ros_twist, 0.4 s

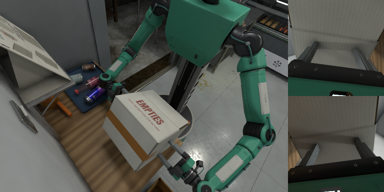R 552 -39 988, 9 100 0, -46 4 88, 90. L 589 260 988, -9 -100 0, 47 -4 -88, 90. Base. Camera 856 300 1667, -48 -37 -79, -69 72 9

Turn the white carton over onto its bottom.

right_twist: {linear: {x: -0.003, y: 0.001, z: 0.003}, angular: {x: 0.10, y: 1.39, z: 0.03}}
right_gripper: {position: 0.090}
left_twist: {linear: {x: -0.012, y: 0.003, z: 0.005}, angular: {x: 0.12, y: 1.37, z: 0.01}}
left_gripper: {position: 0.090}
cmd_vel: {linear: {x: 0.000, y: 0.000}, angular: {z: 0.000}}
